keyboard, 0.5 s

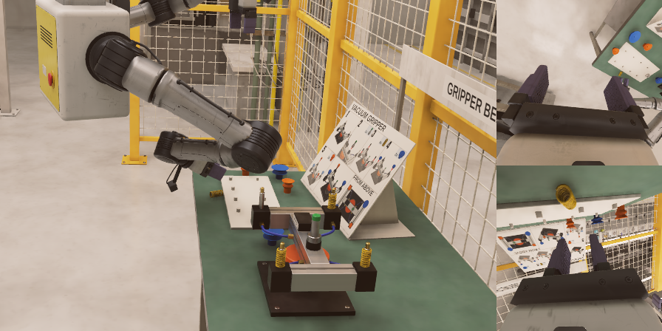R -52 668 1779, 76 50 41, -48 0 88, 34. L -1 312 2215, 0 100 0, 45 0 -89, 94. Camera 740, 2 34 94, 100 -6 0

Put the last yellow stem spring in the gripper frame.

R> d1 f48 s4
